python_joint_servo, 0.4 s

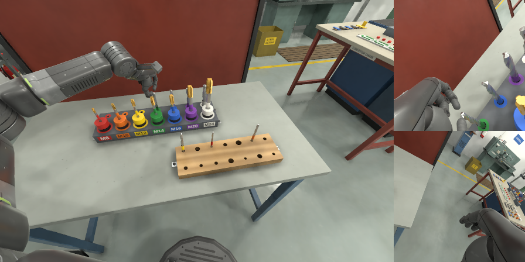R joints -39 87 91 102 92 -102 9, 328 -508 354, 0 0 -100, 100 0 0, 96, tips 15 -12 123, 21 106 124, 4 106 125, -13 107 122, -28 104 102. L joints 90 53 -85 89 63 -61 42, 607 297 135, 5 -1 -100, -100 0 -5, 8, tips 18 -29 106, 18 -61 108, 7 -44 63, -10 -42 57, -22 -41 51. Torso joints 291. Base. Head 11 46. Camera 91 14 529, 65 13 -75, 18 -98 -1
right.servo_j([-0.688, 1.517, 1.582, 1.786, 1.605, -1.772, 0.166])
right.gripper.move(0.096)
right.move_thumb(0.015, -0.012, 0.123)
right.move_index(0.021, 0.106, 0.124)
right.move_middle(0.004, 0.106, 0.125)
right.move_ring(-0.013, 0.107, 0.122)
right.move_little(-0.028, 0.104, 0.102)
left.servo_j([1.564, 0.926, -1.486, 1.549, 1.102, -1.059, 0.731])
left.gripper.move(0.008)
left.move_thumb(0.018, -0.029, 0.106)
left.move_index(0.018, -0.061, 0.108)
left.move_middle(0.007, -0.044, 0.063)
left.move_ring(-0.010, -0.042, 0.057)
left.move_little(-0.022, -0.041, 0.051)
torso.move(0.291)
base.move(0.000, 0.000, 0.000)
head.move(0.183, 0.806)

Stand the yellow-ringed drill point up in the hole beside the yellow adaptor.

right.servo_j([-0.687, 1.518, 1.583, 1.785, 1.605, -1.774, 0.166])
left.servo_j([1.658, 0.979, -1.478, 1.741, 1.189, -1.131, 0.699])
left.gripper.move(0.011)
left.move_thumb(0.017, -0.028, 0.106)
left.move_index(0.017, -0.066, 0.108)
left.move_middle(0.007, -0.044, 0.074)
left.move_ring(-0.010, -0.041, 0.063)
left.move_little(-0.021, -0.040, 0.056)
